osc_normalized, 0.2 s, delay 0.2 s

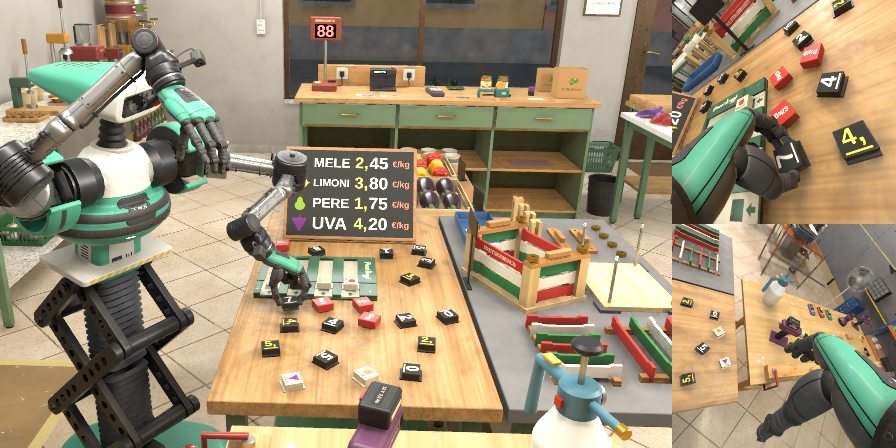R 516 -153 461, 0 0 -100, 100 0 0, 96, tips 15 -12 123, 21 106 124, 4 106 125, -13 107 122, -28 104 102. L 461 161 32, 0 -1 -100, -61 -79 0, 35, tips 15 -23 124, 24 -73 125, 7 -73 125, -10 -40 62, -21 -40 56. Base. Camera 1392 -973 775, -54 77 -35, 82 58 2

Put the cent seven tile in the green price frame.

[0.000, 0.000, 0.000, 0.000, 0.000, 0.000, -1.00, 0.000, 0.000, 0.000, 0.000, 0.000, 0.000, 0.000, 0.000, 0.000, 0.000, 0.000, 0.000, 0.000, 0.000, 0.000, -0.006, 0.015, 0.079, 0.008, -0.002, -0.401, 0.58, 0.000, 0.000, 0.000, 0.000, 0.000, 0.000, 0.000, 0.000, 0.000, 0.000, -0.003, -0.008, -0.003, 0.001, -0.009, 0.000, 0.000, 0.000]
